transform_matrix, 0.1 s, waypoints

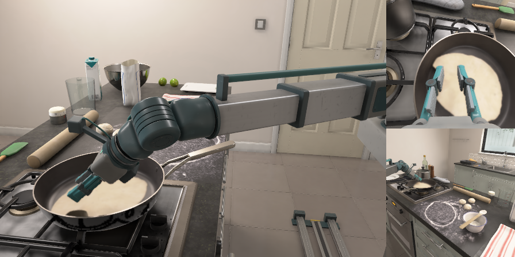R 872 456 1026, 73 -11 -68, 4 -98 20, 28. Base. Camera 575 968 1376, 13 -92 -37, -99 -14 1
matrix: 0.687 0.044 0.725 0.872 0.174 -0.979 -0.105 0.456 0.706 0.198 -0.680 1.026; gripper: 0.028
base: 0.000 0.000 0.000

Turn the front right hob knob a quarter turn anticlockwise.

matrix: 0.676 -0.140 0.724 0.823 0.045 -0.972 -0.229 0.454 0.736 0.187 -0.651 1.040
